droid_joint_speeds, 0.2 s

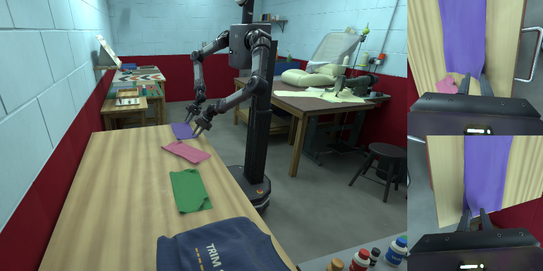R joints 59 35 -126 92 2 -47 21, 444 -133 827, 57 7 -82, 81 11 57, 22. L joints 24 42 -81 91 6 -44 -19, 446 135 825, 57 -8 -82, -81 12 -57, 22. Torso joints 911. Base. Camera 788 1480 1463, -26 -87 -42, -96 29 0

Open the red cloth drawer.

[0.03, 0.08, -0.04, 0.19, 0.05, -0.11, -0.05, 0.80, -0.03, 0.10, -0.03, 0.19, 0.07, -0.09, -0.03, 0.80, 0.000, 0.000, 0.000, 0.00]
